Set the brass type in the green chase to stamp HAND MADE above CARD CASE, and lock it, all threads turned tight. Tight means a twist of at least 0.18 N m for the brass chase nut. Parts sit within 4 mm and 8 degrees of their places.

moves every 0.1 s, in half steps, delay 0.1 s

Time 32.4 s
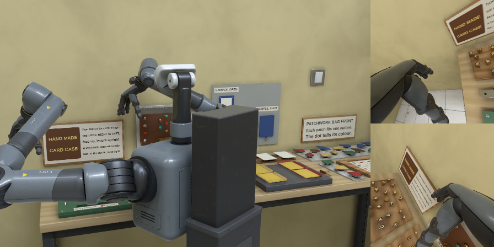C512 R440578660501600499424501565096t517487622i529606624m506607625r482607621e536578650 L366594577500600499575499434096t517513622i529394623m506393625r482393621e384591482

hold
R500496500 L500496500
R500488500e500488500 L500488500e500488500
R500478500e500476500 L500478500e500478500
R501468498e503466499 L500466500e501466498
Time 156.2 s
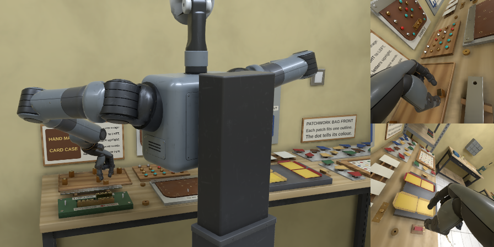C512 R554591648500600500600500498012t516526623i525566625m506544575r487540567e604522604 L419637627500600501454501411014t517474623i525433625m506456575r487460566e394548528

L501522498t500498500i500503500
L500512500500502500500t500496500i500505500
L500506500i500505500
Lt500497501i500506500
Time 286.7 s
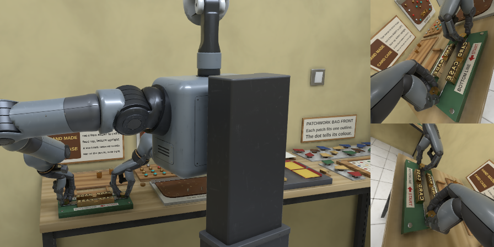C512 R444636583498600500405498532016t516530623i525561624m506564624r487542557e552586611 L397636567501600503469503405016t515472623i525438625m506440624r487458557e398547466

R498498506502542501500 L502500501499536502500
R498498506500540500500e480522480 L502500501498536499500
R498498506500540500500 L502500501498534499500
R500498507502540501500 L502500501500534500500
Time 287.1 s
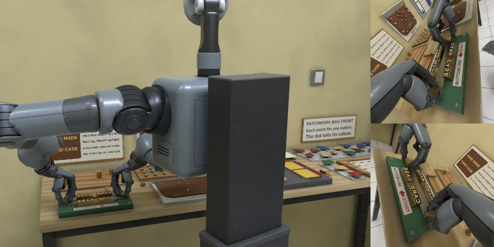C512 R444636583498600501419498558016t516530623i525561624m506564624r487542557e548592606 L397637567501600502446502416016t516471623i525438625m506440624r487458557e397550470

R500498507502542501500 L502498501500534500500
R500498507500542500500 L503498502500534500500i498520492m500513494r500499499
R503498507500542500500e473514475 L503498502500532500500
R503498507500540500500t508534486r500501500 L503498499500532500500
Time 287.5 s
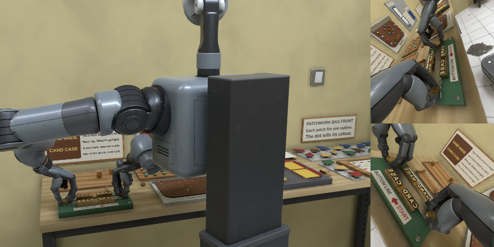C512 R444636583498600501439498579016t514530623i525561624m506564624r487542557e543596600 L397636567502600502427503432016t516471623i525438625m506439624r486457556e396553474

R503498507501538498500 L503500499500534500500
R503498507503534499500 L503500499500532500500
R503498507502530501500 L502498501499528502500
R504498505500524500500 L502500501497522501500
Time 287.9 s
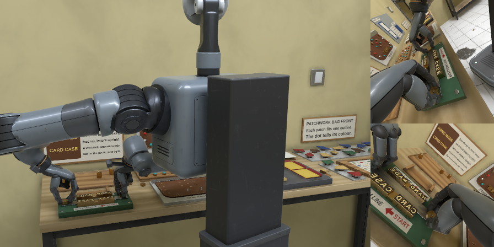C512 R443636584499600502460497591016t514530623i525561624m506564624r486543557e538599595 L397636567502600502413503450016t517471623i525438625m506439624r486457556e396557479

R504498505500514500500
R504498505500508500500t506520494i499492498m500491497 L503498499500504500500t502480494i499511496m500508497
Rt501502500i500499500m500499500 Lt500498500i500501500m500501500
Rt500499500i500501500m500501500 Lt500501500i500499500m500499500
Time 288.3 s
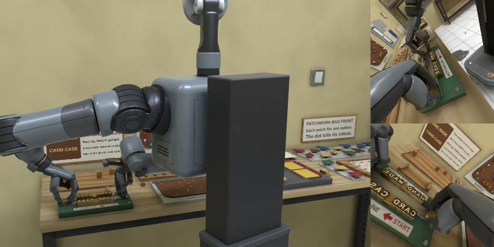C512 R444636584499600502466498594018t514528624i525561624m506564624r486543557e537600593 L397636567502600502411503455018t518472624i525437625m506439624r486457556e396557480

Rt500499500i500501500m500502500 L503500499t499501500i500499500m500498500
Rt501499500i500502500m500502500 Lt499501500i500498500m500498500
R502500501i500502500m500503500 L500500500t500501500i500497500m500497500
Rt501497499i500505500m500503500r500499503 Lt500503499i501495500m500495500r500501503
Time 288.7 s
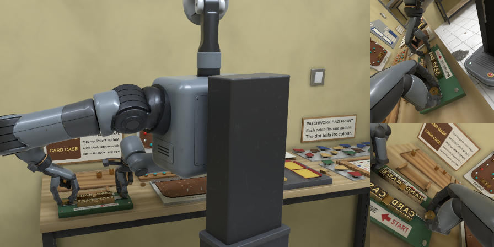C512 R444636584499600502466497594023t514525624i525564625m506566624r486543557e537600593 L398636567502600502411503455023t517475624i525435625m506436624r486457556e396557480

Rt502498499i500505500m500502500r500498506 Lt500502499r500501505
Ri500503500r500497507 Lt499500500m500497500r500501505
Rt502500500r500499506 Lr500501506
Rt501501500r500500504 Lr500501505
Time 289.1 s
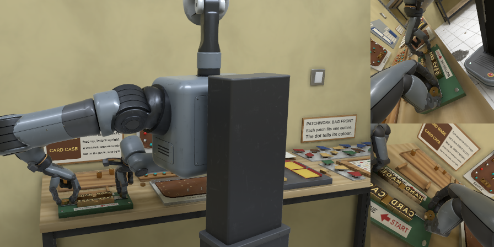C512 R444636584499600502466498594028t516524623i525568625m506568624r487540564e537600593 L398636567502600502411503455028t517476624i525431625m506432624r487459562e396557480

Lt500499500r500501504
hold
hold
R499498497504488501500 L499498497501476498500
R498498496506478502500 L499496497503450495500
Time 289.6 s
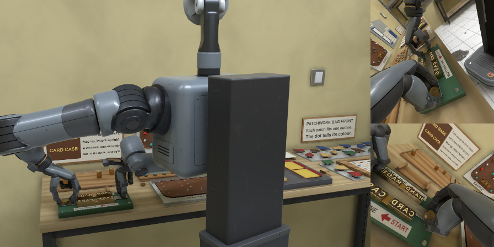C512 R444636584499600502465497594027t517524623i525568625m506568624r487541566e537599594 L398636567502600502412503453028t517476624i525431625m506432624r487460566e396557478

R499500497503472502500 L501498498502430497500e505462448
R501500498502468501500t500501500i500498500m500498500r500500501 L501502498501424498500t500496500i500505500m500502500
R502500501500470500500t500504500i500495500m500496500 L502502501502432501500t500494500i499507500m500505500
R502500501500478500500m500496500e518486524 L504502505502446501500i499507499
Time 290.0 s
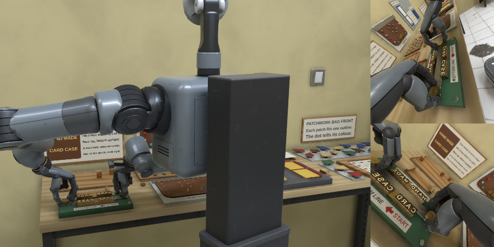C512 R444636584497600505446494584026t517525623i525567625m506567624r487541567e542597598 L397636567503600504445504416024t517473624i525434625m506433624r487460566e397549468

R502500501500486500500i500495500m500496500 L502500504503466499500t500499500i500503499m500505500
Rt500498500i500495500m500501500 L501498503501482498500m500505500
Rt500499500i500499500m500501500 L501500503t501496499m500501500
Rt501513497i500495498m500494498r500500498 L501500503500498500500t503483495i499507498m500505497r500500499
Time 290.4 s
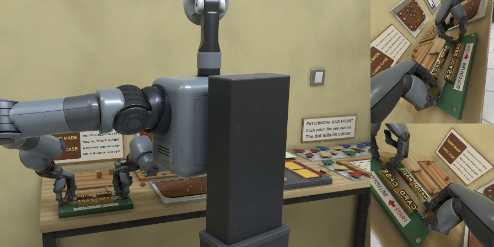C512 R444636584497600505439494579022t517526623i525562625m506565624r487541567e543596601 L398636567502600505465505406021t515475624i525437625m506438625r487460566e398546466

Rt502524493i499491496m500489496r500500497 L502500501t504470490i499513496m500510495r500500497
R500500500499498502500t501516496i500494498m500493498r500500497 Lt506462484i499518494m500514493
Rt501517495i499492497m500493497r500500497 Lr500500497
R501500503500500500500t502521493i499491497m500491496r500500497 Lt507465485i499518493r500500497
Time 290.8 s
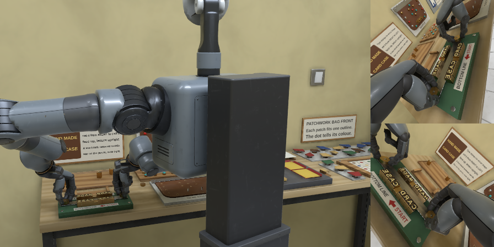C512 R444636584496600504438495579018t517528623i525562624m506563624r487541564e544596601 L397636567502600505466505406017t514471623i525438625m506439624r487460564e398546466

Rt503524491i499489496m500489495r500500497
R501500503500502500500t503525491r500500497 L502500504500502500500r500500497
R501500503500510500500t503527490i499487496m500488495r500500497 L501500503500516500500
R502500504500518500500t503530488i499485495m500486494 L501500503500530500500r500499497
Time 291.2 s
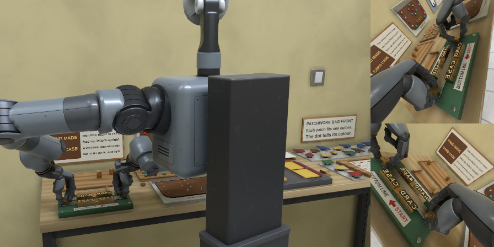C512 R444636584497600504440495579017t517529623i525562624m506563624r487541560e543596600 L397636567502600505464505407016t514471623i525438625m506439624r487460560e398547467

R502500504500522500500t504531487i499485494r500501498 L503500502500538500500
R502500504500522500500r500501498 L503500502500538500500
R504500505500522500500i499485494 L503500502500538500500r500499499
R506500506500522500500 L503498502500540500500
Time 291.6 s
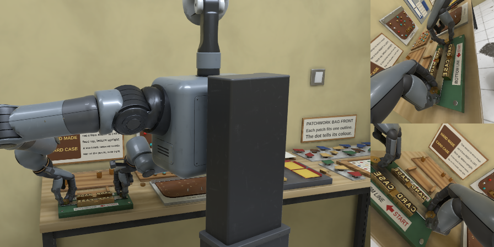C512 R444636584497600504452495588016t515529623i525561624m506563624r487542557e540598596 L397637567503600504441505419016t517471623i525438625m506439624r487459558e397551471

R506500506500524500500 L503498502500540500500e495518530
R506500506501524498500 L504498501500536500500
L504498501500522500500t502466486r500499499
Rt508531487m500485493r500501499 L504498501500510500500
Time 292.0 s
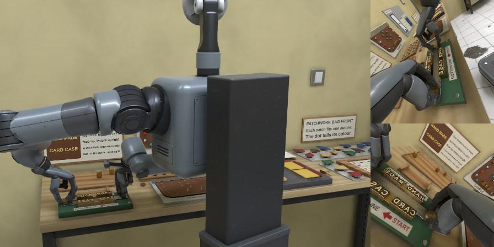C512 R444636584498600505466495594016t513529623i525561624m506563624r487542557e537600593 L397637567504600504423506437016t518470623i525437625m506439624r487458557e396554475

hold
hold
R507500504500516500500t509531487 L504498501500512500500
R507500504500528500500 L504498501500526500500
